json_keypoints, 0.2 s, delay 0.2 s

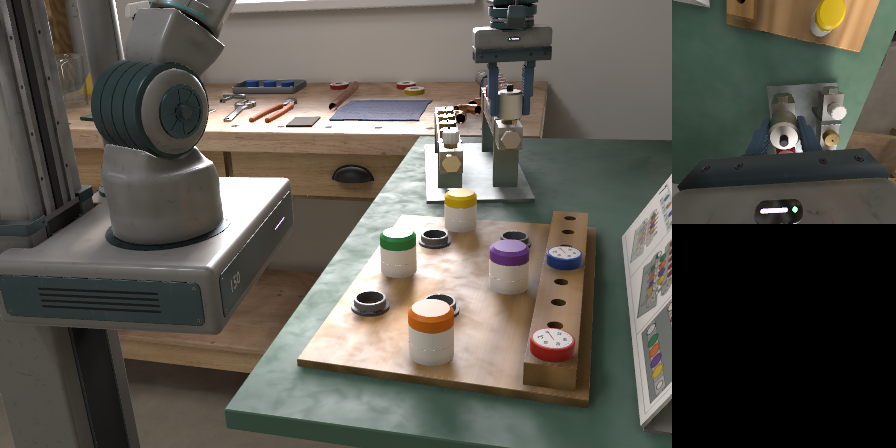R 504 305 147, 0 0 -100, -99 -13 0, 37. Base. Camera 483 -825 397, -21 91 -36, 98 21 -6
{"arm": {"points": [504.4, 304.5, 266.7, 532.5, 308.6, 146.7, 476.0, 300.9, 146.8]}, "base": [0.0, 0.0, 0.000]}

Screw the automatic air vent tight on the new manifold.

{"arm": {"points": [503.9, 303.2, 265.6, 537.6, 290.8, 145.5, 470.3, 316.4, 145.6]}}
